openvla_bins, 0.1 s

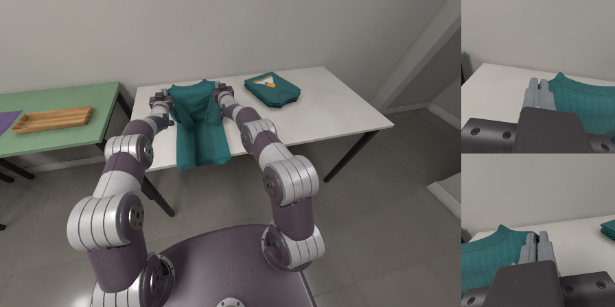R -64 -348 835, -30 -73 62, 95 -24 18, 6. L -318 -294 795, -15 -76 64, 99 -12 9, 3. Base. Camera 1496, 0 -61 -79

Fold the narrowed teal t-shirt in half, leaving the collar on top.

130 137 127 128 127 127 7 130 137 127 128 128 128 6 128 128 128
